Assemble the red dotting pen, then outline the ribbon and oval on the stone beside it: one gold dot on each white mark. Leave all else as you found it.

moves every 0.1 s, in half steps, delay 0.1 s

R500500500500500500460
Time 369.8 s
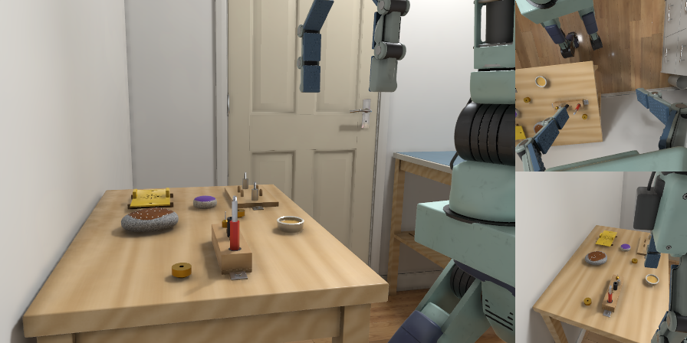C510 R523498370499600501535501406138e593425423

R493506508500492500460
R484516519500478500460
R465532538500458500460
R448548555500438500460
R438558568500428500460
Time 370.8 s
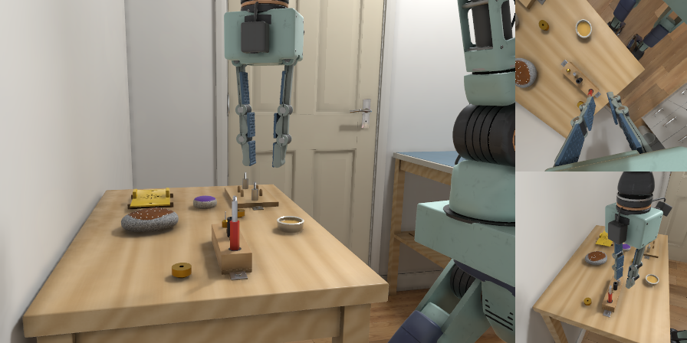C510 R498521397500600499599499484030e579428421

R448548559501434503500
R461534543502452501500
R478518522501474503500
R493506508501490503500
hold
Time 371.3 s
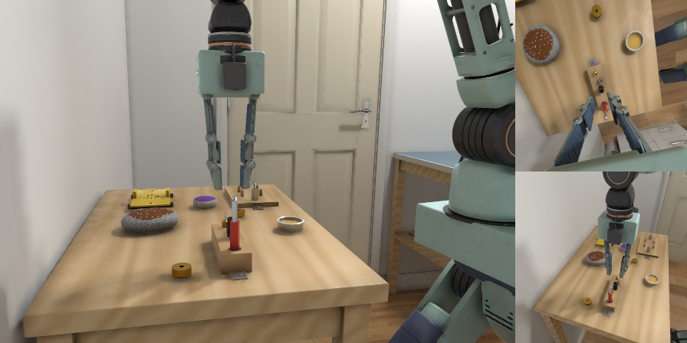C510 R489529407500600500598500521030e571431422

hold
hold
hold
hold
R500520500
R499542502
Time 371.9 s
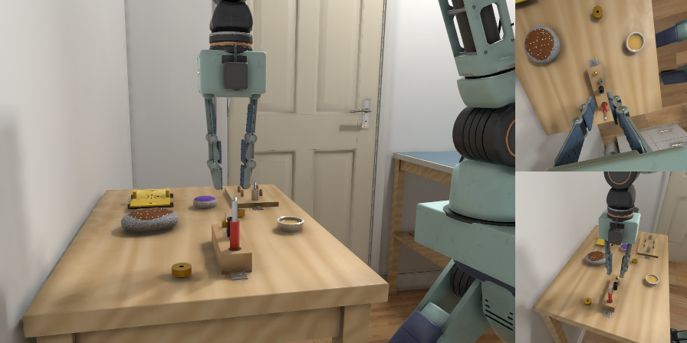C510 R489530407500600500598500521030e571431422

R501560503
R501568503
R502558501
R500544500
R500522500
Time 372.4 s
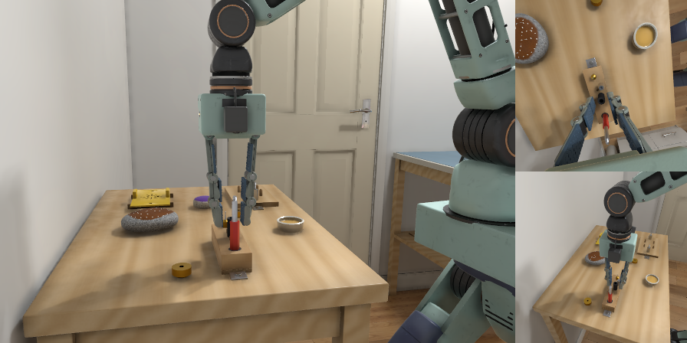C510 R489545407500600500598500521030e566433421

hold
hold
hold
hold
R500500500500500500470
hold
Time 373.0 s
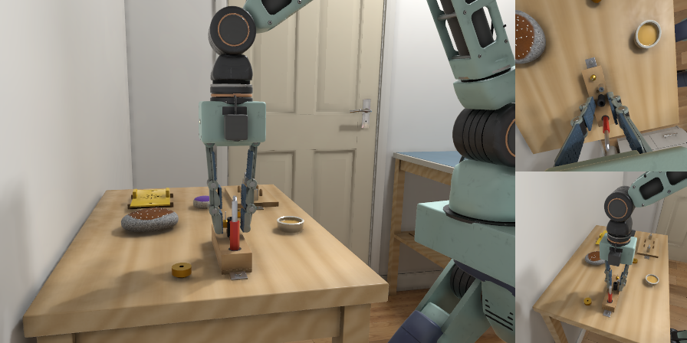C510 R489547407500600500598500521030e565433421

R500498500
hold
hold
hold
hold
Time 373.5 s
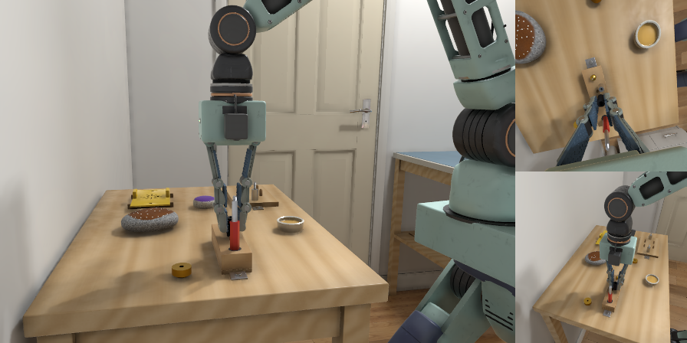C510 R489546407500600500598500521015e565433421

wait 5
R502490501
R502470501
R500442500
R498414499
R501410481
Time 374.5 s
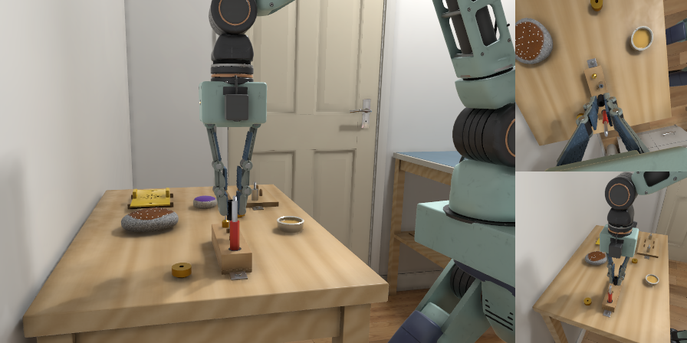C510 R489537407500600500598500521015e568432422

R507426449
R510456433
R507482438
R505498461
R502502484
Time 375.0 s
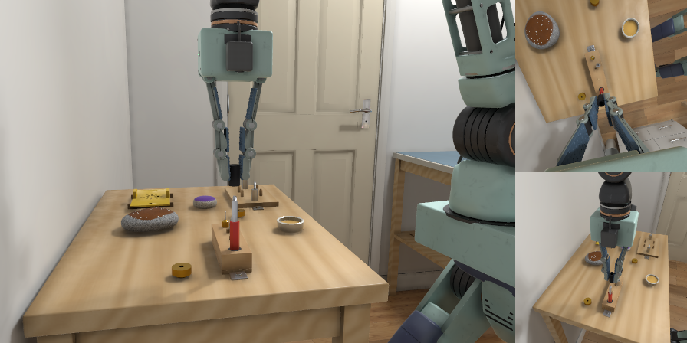C510 R491523394500600500598500521015e572430420

hold
hold
R498500499
hold
hold
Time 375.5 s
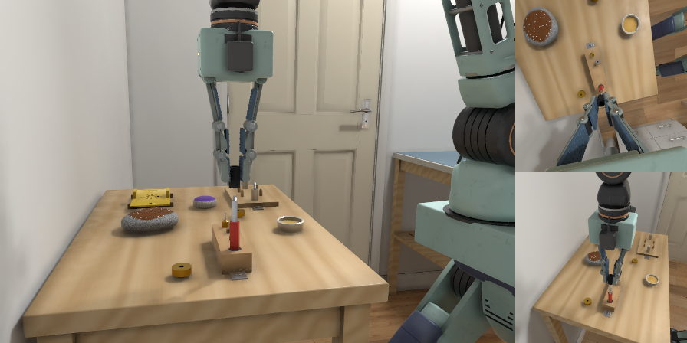C510 R491523393500600500598500521015e572430419

hold
R500508500
R499514502
R499516502
R500516500
R500518500
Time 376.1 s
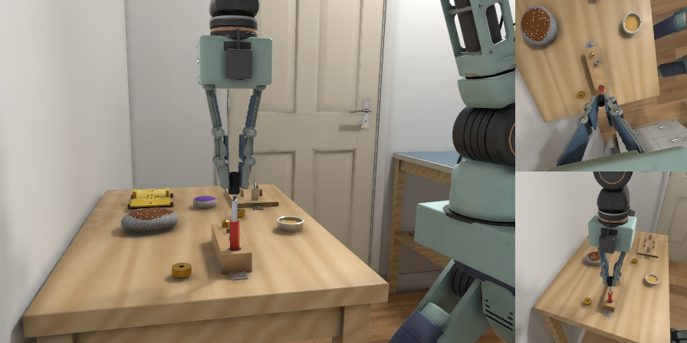C510 R491527393500600500598500521015e571431419

R500518500
hold
hold
hold
R500492500
R500482500
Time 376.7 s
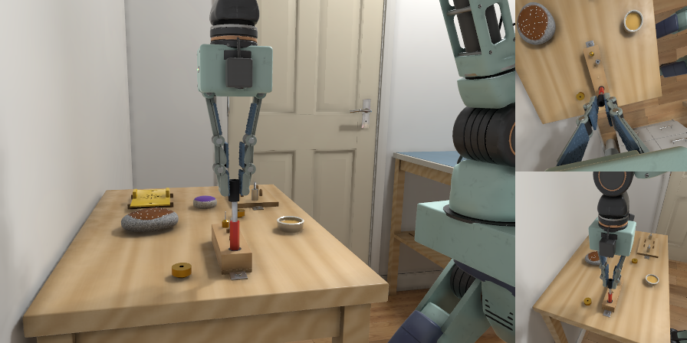C510 R491528393500600500598500521015e571431419

R502482501
R502494501
R502506501
R500512500
R500514500
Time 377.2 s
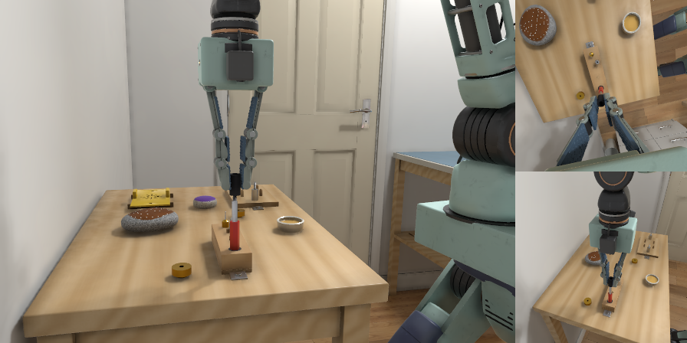C510 R491527394500600500598500521015e572431419

R500514500
R500510500
hold
hold
hold
R500514500
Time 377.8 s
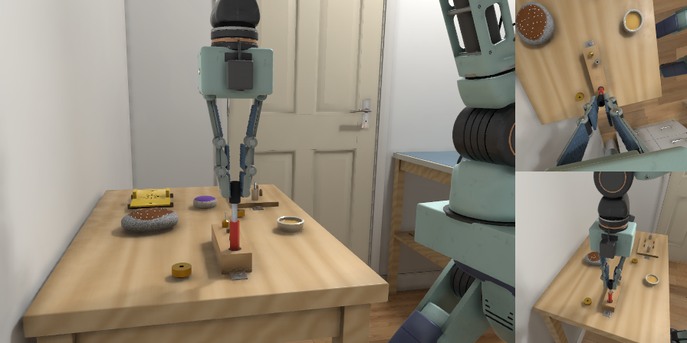C510 R491529393500600500598500521015e571431419

R500528500
R500532500
R500528500
R500524500
R502520501
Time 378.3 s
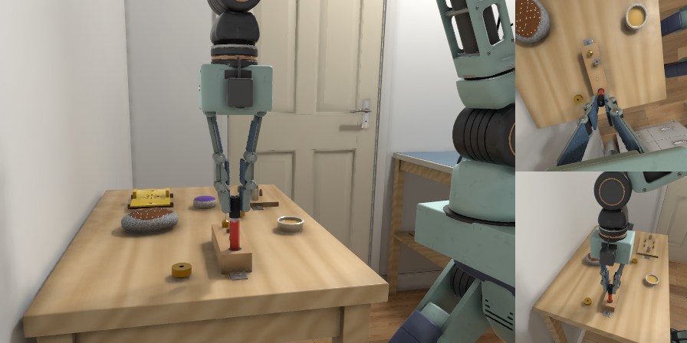C510 R491536393500600500598500521015e569432418

R502522501
R502526501
R501526503
R501526503
hold
hold
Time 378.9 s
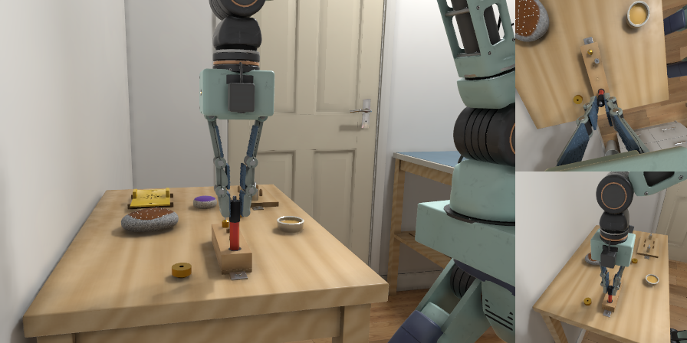C510 R491536393499600499598501522015e569432418

R501516503
R501504503
R502494501
R502486501
R500486500
hold
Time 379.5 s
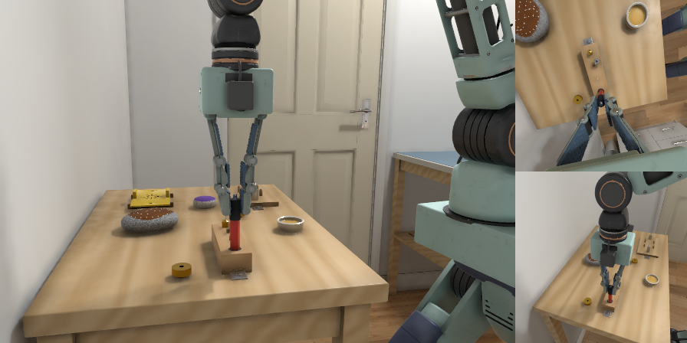C510 R491534393500600500598501521015e569432419

hold
hold
hold
R500508500
R500516500
hold
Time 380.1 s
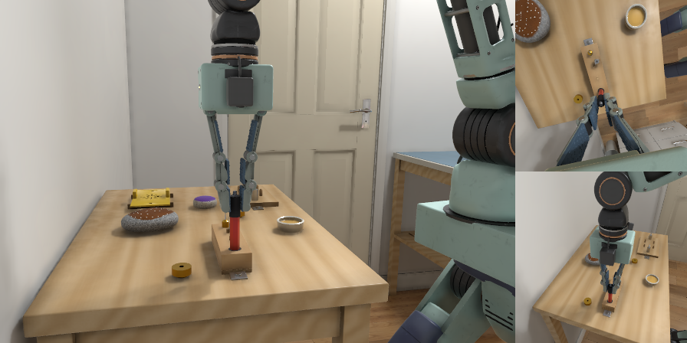C510 R491535393500600500598500521015e569432418

hold
hold
R500502500500500500515
hold
hold
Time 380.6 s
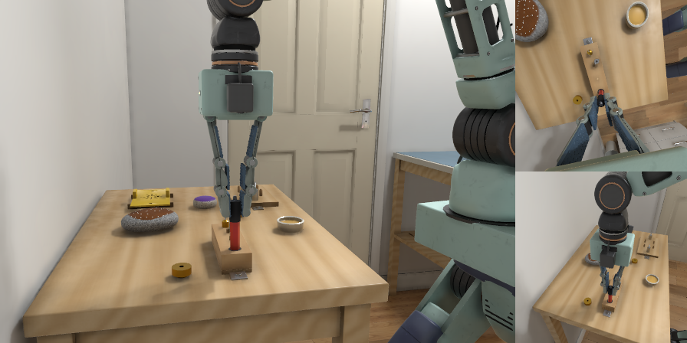C510 R491536393500600500598500521023e569432418

hold
hold
hold
R498500510
R495500528
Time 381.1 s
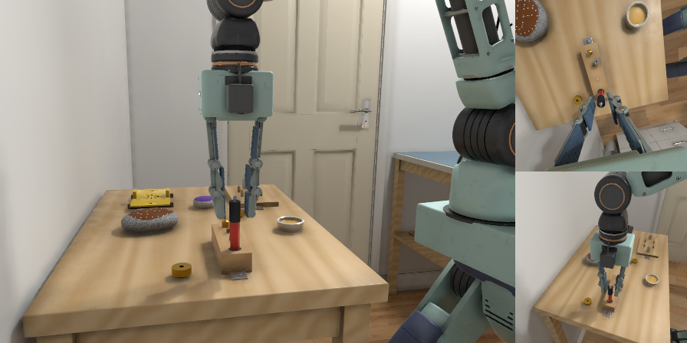C510 R491536394500600500598500521030e569432419

R492504553
R492514579
R494520579
R497518561
R500512537
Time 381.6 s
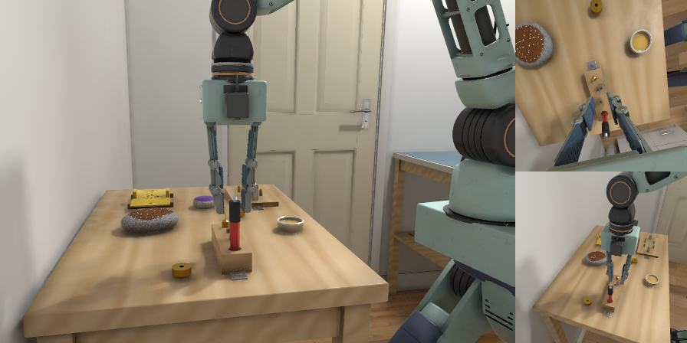C510 R489540412500600500598500521030e568432423

R500504515
hold
hold
hold
R500500500
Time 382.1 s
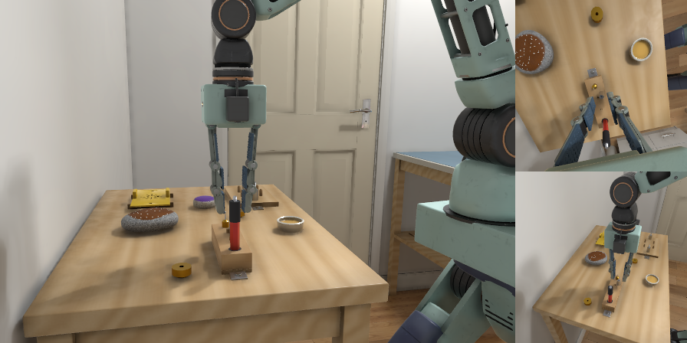C510 R489540414500600500598500521030e568432424

hold
R500508500
R500520500
R500528500
R502530501
R502522501
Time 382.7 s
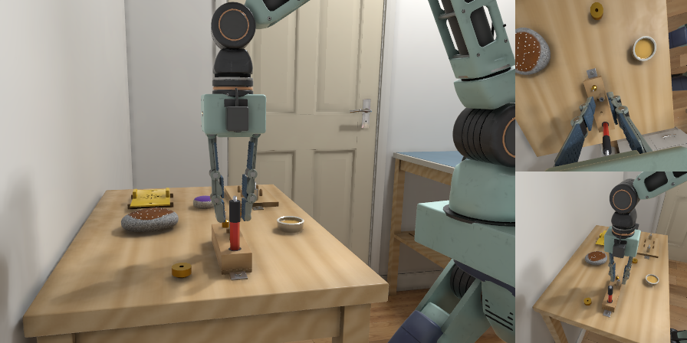C510 R489545414500600500598500521030e566432423

R501510498
hold
R500500500
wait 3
R500500500500500500470
hold
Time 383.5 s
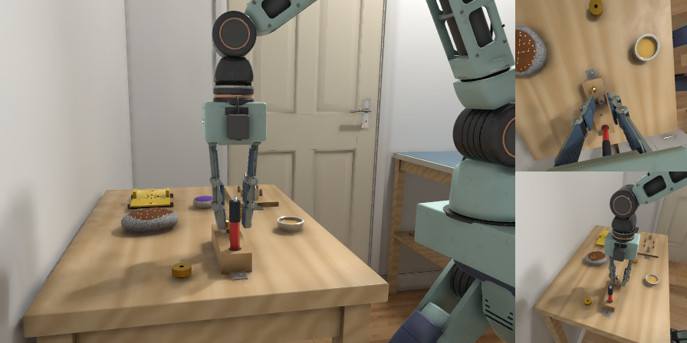C510 R489547414500600500598500521030e565433423

hold
R499500502
hold
hold
hold
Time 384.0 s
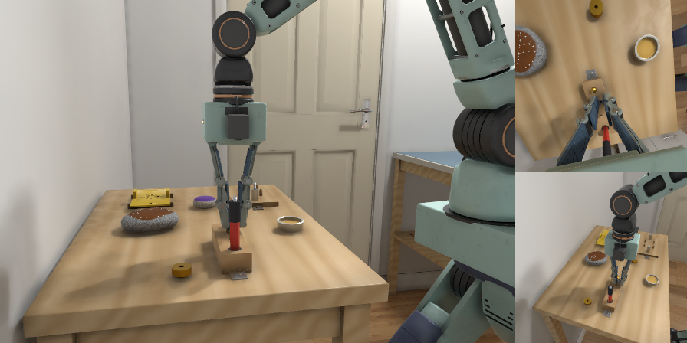C510 R489547414500600500598500521014e565433423

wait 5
R500490500
R500472500
R501446498500486500500
R501420498500460500500
R502414490500434500500
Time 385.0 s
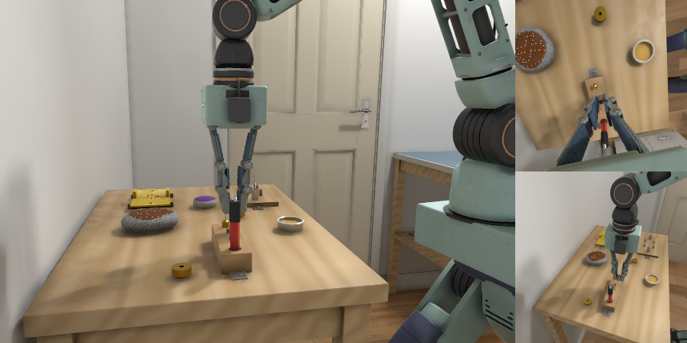C510 R489538414500600500596500530014e568432424

R502428473501414498500
R504452448501406498500
R505476422500404500500
R507492419500418500500
R505500435500442500500
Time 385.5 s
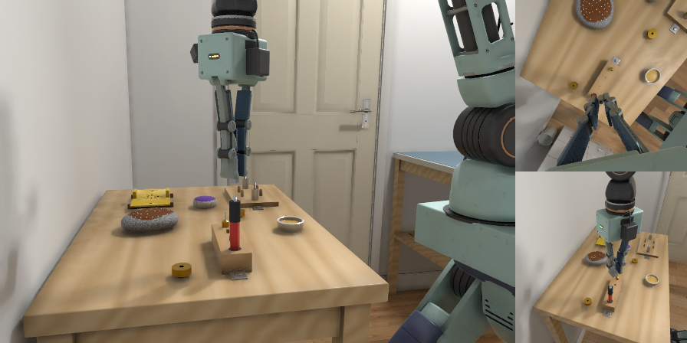C510 R491524398500600501538499593014e572430424

R502502462498468499500
R500500485498486499500
hold
hold
hold
hold
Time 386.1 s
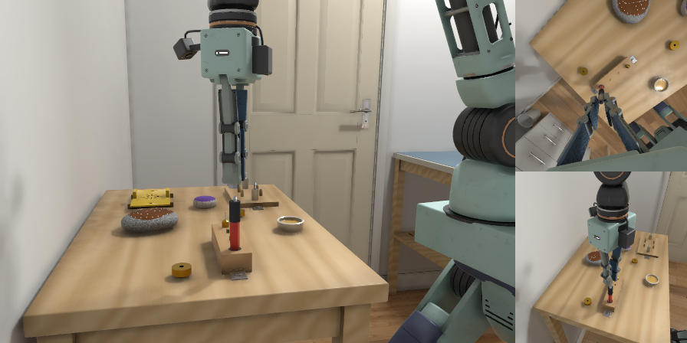C510 R491524393500600500523500597014e570431423

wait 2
R502506501
R502514501
R502520501
R502522501
R502516501
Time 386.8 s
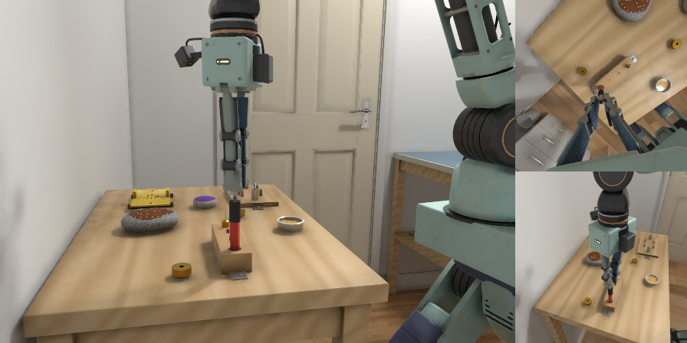C510 R491528393501600500524500597014e570431423

R500504500499500502500
R499504502
hold
R500504500500508500500
R500504500501548498500e503500488
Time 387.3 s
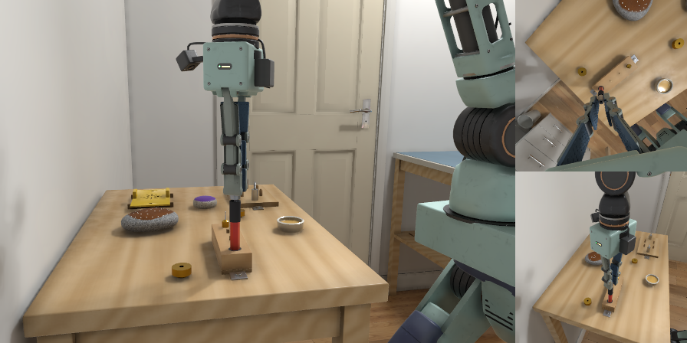C510 R491528394500600500526500597014e570431423

R500504500501588498500
R500504500501608498500
R500504500500612500500
R500504500500614500500
R500502500501614498500
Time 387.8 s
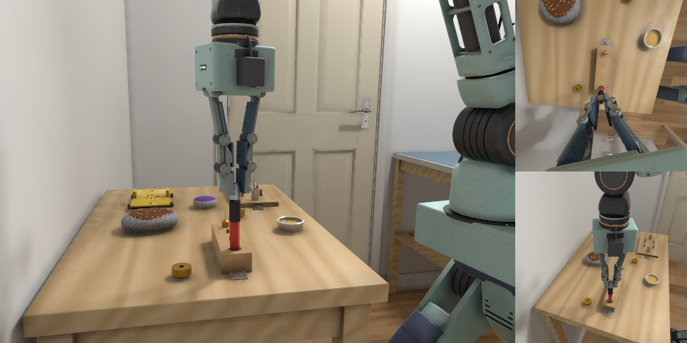C510 R491528394499600500594501535014e571431420

R500502500501612498500
R502502501501612498500
R502502501501612498500
R502502501501612498500
R500502500501612498500
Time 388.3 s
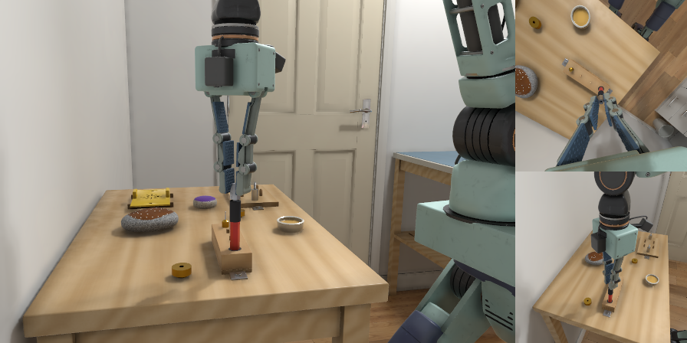C510 R491528394500600500576500435014e572431417

R500502500501610498500
R500502500500612500500
R500502500500612500500
R500502500500612500500
R500502500501612498500
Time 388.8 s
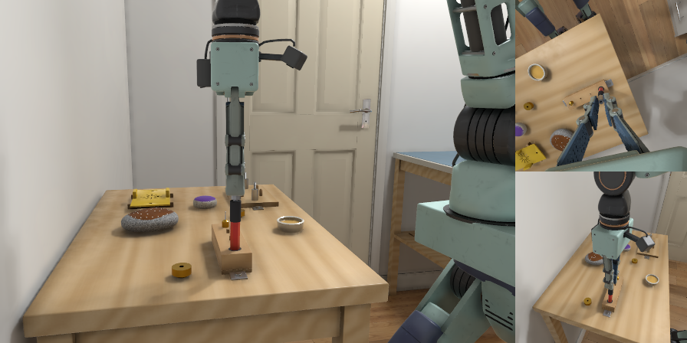C510 R491528394500600500481500402014e573431414

R500502500501610498500e504504480
R500502500500612500500
R500500500500610500500
R500500500501612498500
R500500500501612498500
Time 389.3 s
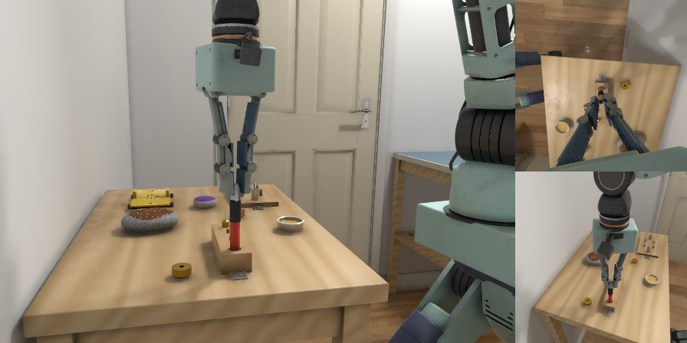C510 R491528394500600500406500467014e574432409

R500500500500612500500
R500500500500612500500
R500500500501604498500
R500500500501564498500
hold
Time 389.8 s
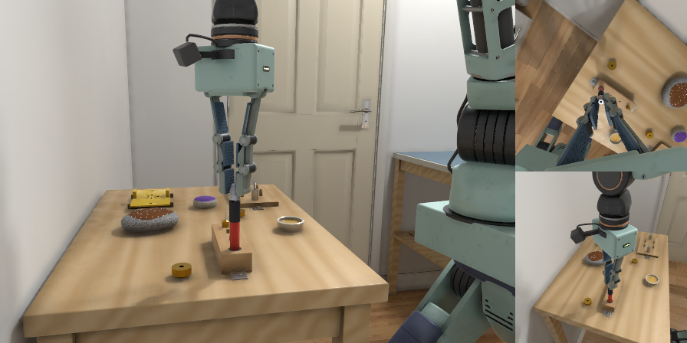C510 R491528394500600500414500552014e575433406

R500500500500504500500
hold
hold
R500500500500500500511
hold
hold
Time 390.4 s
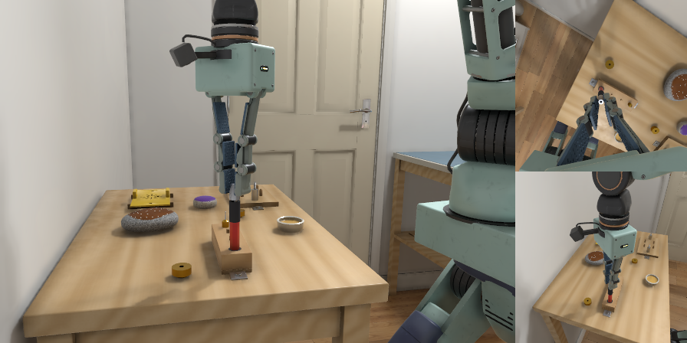C510 R491528394500600500417500556019e575433406

hold
R500500500500492500500
R500500500500452500500
R500500500500410500500
R499500502500392500500
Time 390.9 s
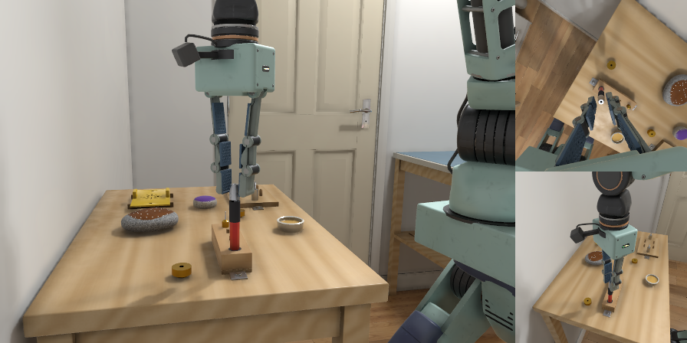C510 R491528393500600500409500542025e574432406

R500500500499390502500
R500500500499388502500
R500502500500388500500
R500502500500388500500
R500500500500390500500
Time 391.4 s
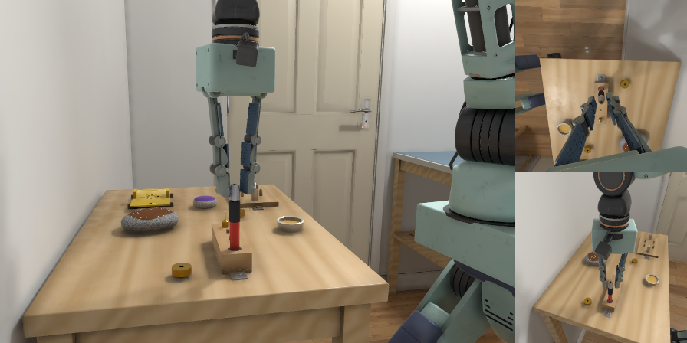C510 R491529394500600500424500435025e573432412

R502500501500390500500
R500502500500390500500
R500502500500390500500
R500500500500388500500
R500500500500388500500
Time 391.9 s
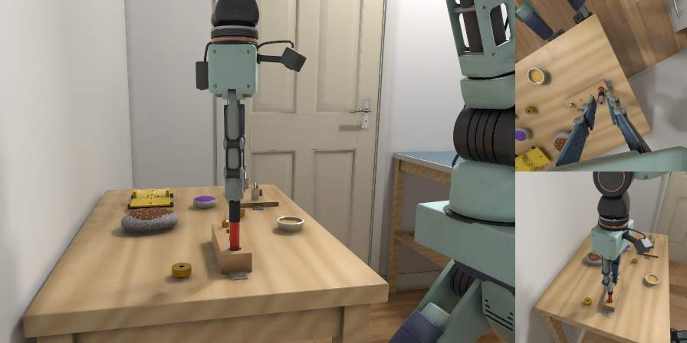C510 R491529394500600500518500402025e572431415

R500500500500388500500
R500502500499388502500
R500502500499390502500
R500500500500388500500
R500500500500388500500e497500503
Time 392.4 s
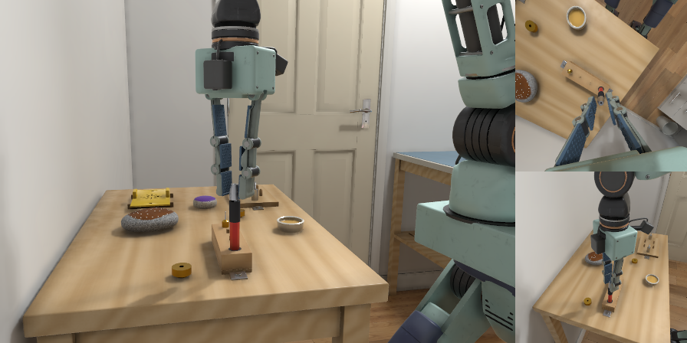C510 R491529394500600500595500467025e571431419

R500502500500388500500
R503502499500390500500
R500502500500390500500
R500500500500388500500
R500500500500388500500
